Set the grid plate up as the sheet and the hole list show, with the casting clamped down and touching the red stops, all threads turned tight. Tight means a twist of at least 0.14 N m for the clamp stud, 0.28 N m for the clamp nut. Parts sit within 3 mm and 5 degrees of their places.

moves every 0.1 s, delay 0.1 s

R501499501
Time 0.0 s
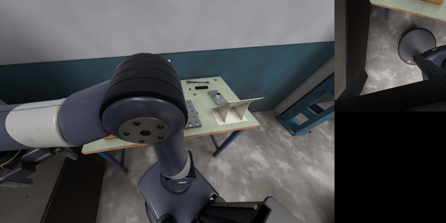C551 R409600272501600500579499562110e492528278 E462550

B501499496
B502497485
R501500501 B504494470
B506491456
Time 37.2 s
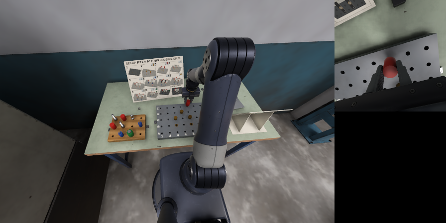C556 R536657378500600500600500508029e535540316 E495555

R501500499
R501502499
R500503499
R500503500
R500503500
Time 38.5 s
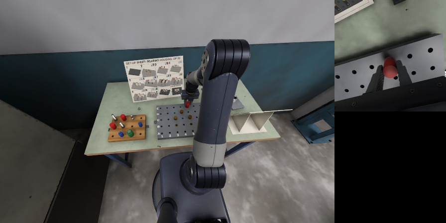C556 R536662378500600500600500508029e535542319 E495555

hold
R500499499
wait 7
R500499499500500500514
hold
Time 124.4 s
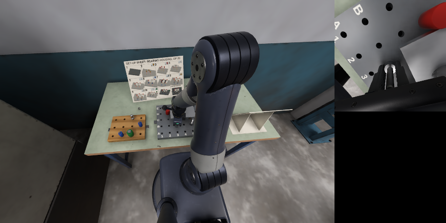C555 R514666339501600499520501598023e524533301 E495555

R499500500501557500500
R499500500500558500500
R499500501501559501500
R499500501501557500500
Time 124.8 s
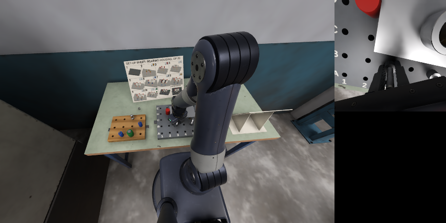C555 R514666338501600499588500548023e525533301 E495555

R499500501500558500500
R499500501501559500500
R499500501501557500500
R499500501500557500500
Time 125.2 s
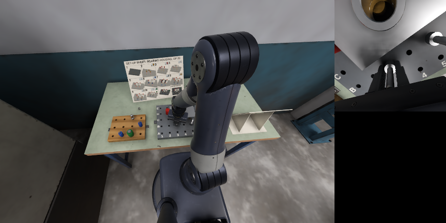C555 R514667338500600499593499464023e524533301 E495555

R500500501500557500500
R500500501500559500500
R500500501500557500500
R500500500500558500500
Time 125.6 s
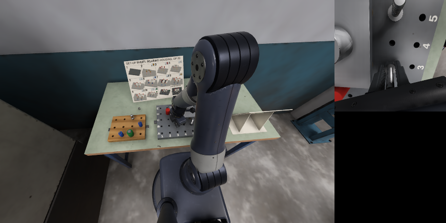C555 R514667339500600499534499406023e525533301 E495555

R500500500500558500500
R500500500500558500500
R500500500500557500500
R500500500500557500500
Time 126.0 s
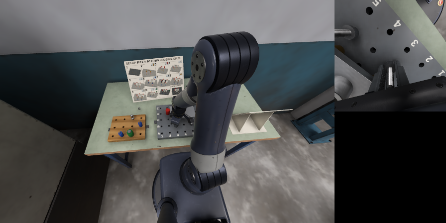C555 R514667339500600499451499413023e525533301 E495555

R500500500500542500500
R500499500500518500500
R500499500500505500500
hold
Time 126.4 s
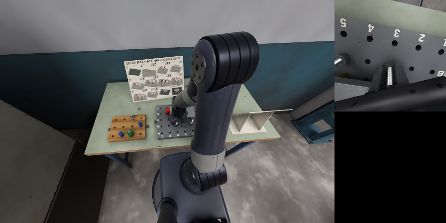C555 R514667339500600500415500447023e525533301 E495555

R500499500500500500510
R500499500500499500508
hold
R500500499
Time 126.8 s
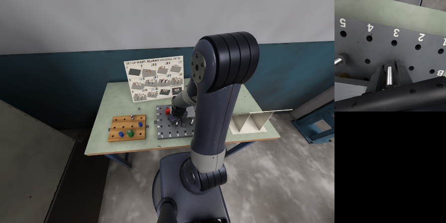C555 R514667339500600500415500447031e525533301 E495555

hold
R501500499500485500500
R501500500500462500500
R501500500500447500500
R500500499500444500500
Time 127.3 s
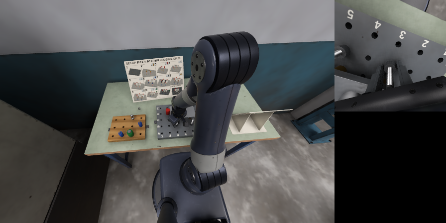C555 R514667339500600500433500426031e525533301 E495555

R500499499500442500500
R501499500500443500500
R501500500500443500500
R501500500500442500500
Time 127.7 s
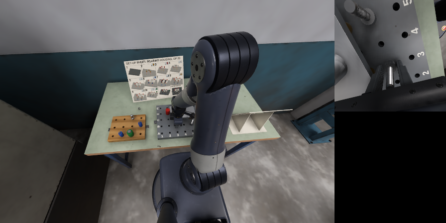C555 R514667339500600499512499401031e525533301 E495555

R500499499500443500500
R500499499500443500500
R501500500500444500500
R501500500500443500500
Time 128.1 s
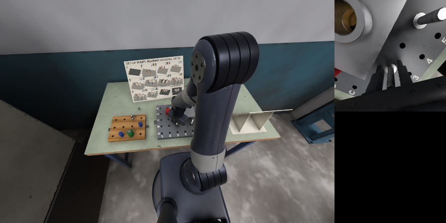C555 R514667339500600500584500445031e524533301 E495555

R500500500500442500500
R500500499500442500500
R501500500500442500500
R501499500500444500500
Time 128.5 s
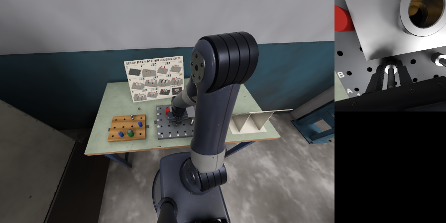C555 R514667339500600500596500529031e524533301 E495555

R501499500500444500500
R500500499500443500500
R500500499500442500500
R501500500500444500500
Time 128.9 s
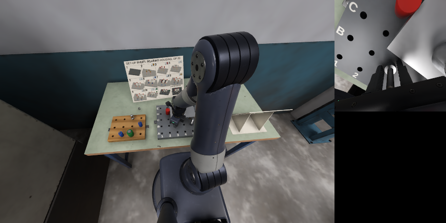C555 R514667339500600500540500591031e525533301 E495555

R501499500500443500500
R501499500500442500500
R500499500500442500500
R500500500501444500500
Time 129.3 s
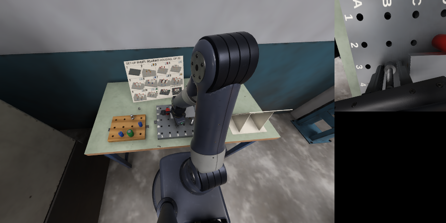C555 R514667339500600499456501590031e525533301 E495555

R500500499501459500500
R501500499500481500500
hold
hold
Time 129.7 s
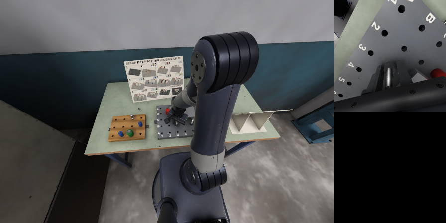C555 R514667339500600500413500550031e525533301 E495555

R500499500500501500469
hold
hold
hold
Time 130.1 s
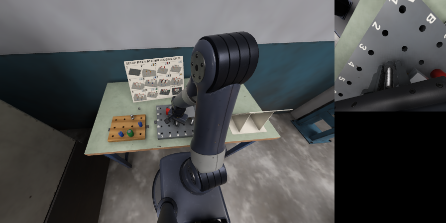C555 R514667338500600499413501550023e524533301 E495555

hold
R500500501501514500500
R500500501501536500500
R500500501501550500500
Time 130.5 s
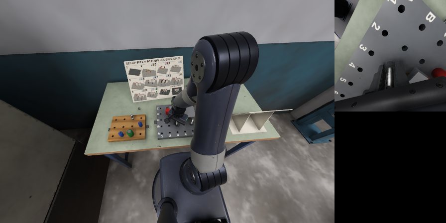C555 R514667339500600499418501557023e524533301 E495555

R500500501501553500500
R500500500500553500500
R500500500500555500500
R500500500501555500500
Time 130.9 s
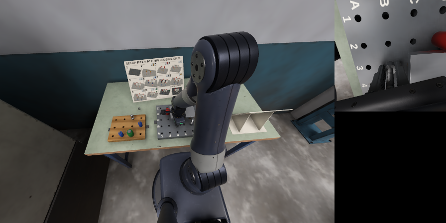C555 R514667339500600499481501598023e524533301 E495555

R500500500500554500500
R500500500500553500500
R500500500500554500500
R500500500500553500500
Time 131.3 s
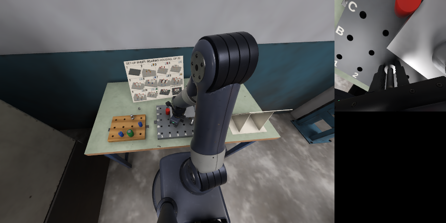C555 R514667339500600499559501581023e525533301 E495555

R500500500500555500500
R500500500500554500500
R500500500500553500500
R499500500500553500500
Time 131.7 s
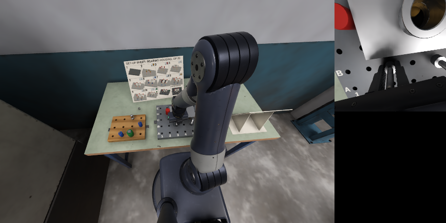C555 R514667339500600499599500512023e525533302 E495555

R499500500500554500500
R499500500500554500500
R499500500500553500500
R499500500500553500500
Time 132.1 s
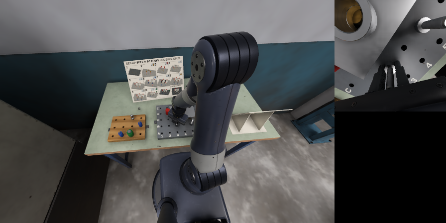C555 R514667339500600499577500436023e524533302 E495555

R499500500500553500500
R499500500500553500500
R499500500500554500500
R499500500500548500500
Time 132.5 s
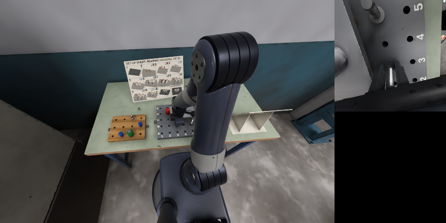C555 R514667339500600500507500400023e524533302 E495555

R499500500500538500500
R499500500500532500500
R499500500500530500500
R499500500500522500500
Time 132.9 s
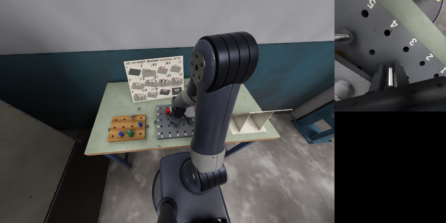C555 R514667339500600500448500414023e524533302 E495555

R499500501500510500500
hold
R499500500500501501500
hold
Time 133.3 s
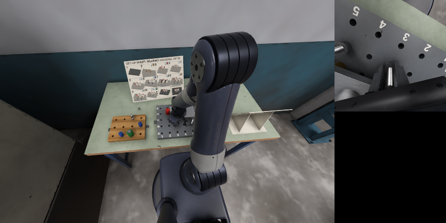C555 R514667339501600499433500426023e524533302 E495555

hold
R500500500500500500500
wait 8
R500500500500500500514
hold
hold
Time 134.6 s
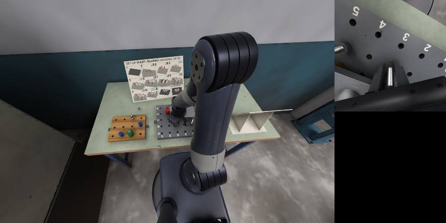C555 R514667339500600499432500426025e524533302 E495555

hold
R501496499
R500484500500501501500
R500471500
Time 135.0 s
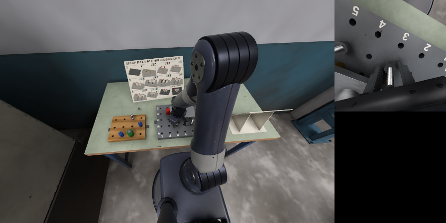C555 R514666338501600499432500426037e525533301 E495555

R500459499
R498455499500496500500
R490462499500486500500
R480475500500475500500
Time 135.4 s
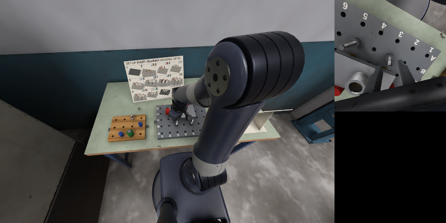C555 R514650339500600500434500425037e529527286 E495555

R472487500500466499500
R467495500500462500500
R464500500499460500500
R464503499499459500500
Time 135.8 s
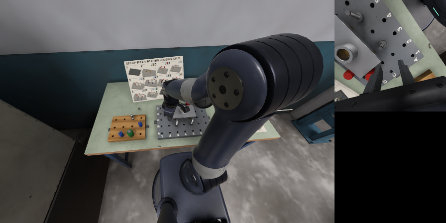C555 R502643339500600500475500403037e527527282 E495555

R465505500500460501500
R465505500500460501500
R465505499500460501500
R464505499500460501500
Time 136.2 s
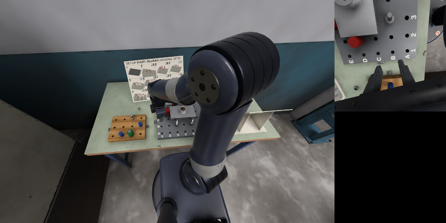C555 R486645339501600499536499407037e520529287 E495555

R465505500500461500500
R465506500500459500500
R466506500500460501500
R467508500500460501500
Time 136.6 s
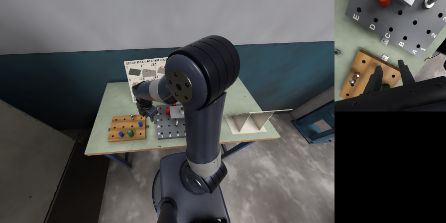C555 R471648339501600500583499444037e512532292 E495555

R468512499500460500500
R474517499500466500500
R485525500500479501500
R494529500500490501500
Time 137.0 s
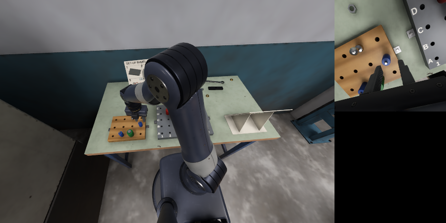C555 R457653338501600500600499499037e502537296 E495555

R499525500
R500518499
R501509499500500500500
hold
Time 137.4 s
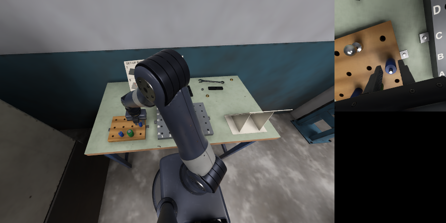C555 R455664339501600500600499508037e496541301 E495555

hold
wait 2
R501499500500500500463
hold
hold
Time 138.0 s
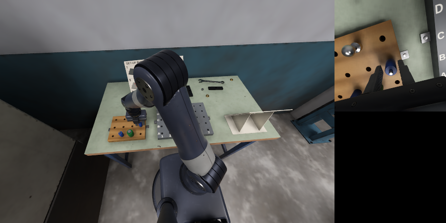C555 R455665339501600500600499508032e496542301 E495555

hold
R501496499
R501483499
R505471499
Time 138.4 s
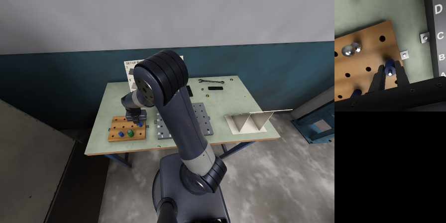C555 R455664338501600500600499508023e496541301 E495555

R516463498
R529466497
R541477495
R549488494
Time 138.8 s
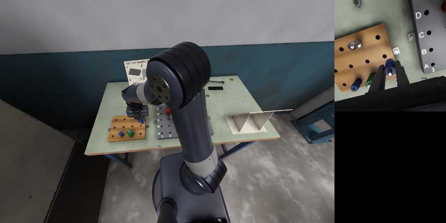C555 R461650338501600500600500508023e506534294 E495555

R552495494
R553500493
R554502493
R553502494
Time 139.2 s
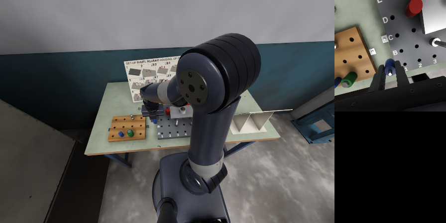C555 R483648335500600499600500508023e519529287 E495555

R553502494
R553502494
R553502494
R553503494
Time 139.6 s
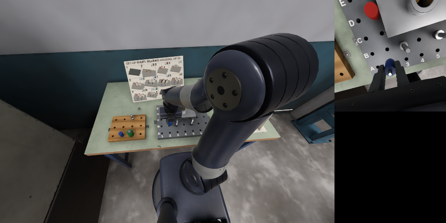C555 R506649332500600499600500508023e528526281 E495555

R553503494
R552505494
R549509494
R539514496
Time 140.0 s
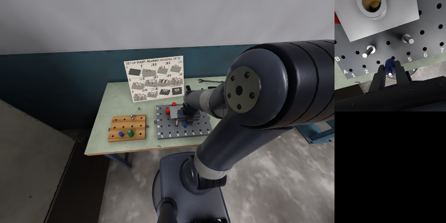C555 R529651329500600499600500508023e533526277 E495555

R524517498
R511516500
R503509500
hold
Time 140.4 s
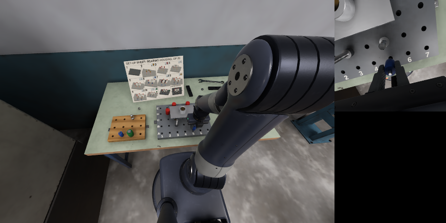C555 R540657328500600499600500508023e536527284 E495555

hold
hold
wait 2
R501500501
hold
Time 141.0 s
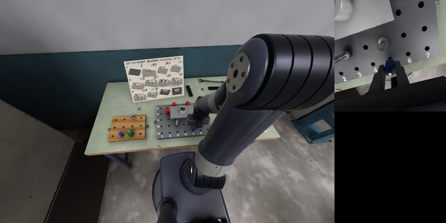C555 R540658328500600499600500508023e536527284 E495555

hold
hold
hold
R500501500
R500502500
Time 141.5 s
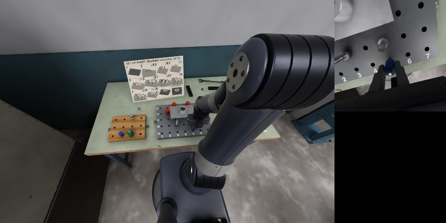C555 R540658328500600500600500508023e536527285 E495555

R500503500
R500504500
R500504500
R501504500
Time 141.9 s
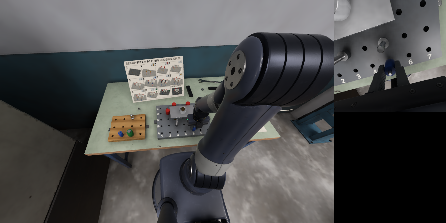C555 R540660328500600499600500508023e536527287 E495555

R501504500
R501504500
R500505501
R500505501
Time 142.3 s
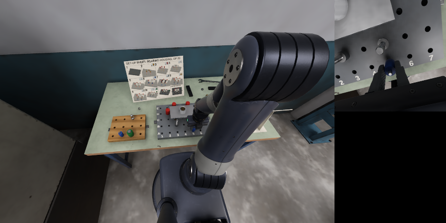C555 R540662328500600499600500508023e537528289 E495555

R501504501
R501503500
hold
hold
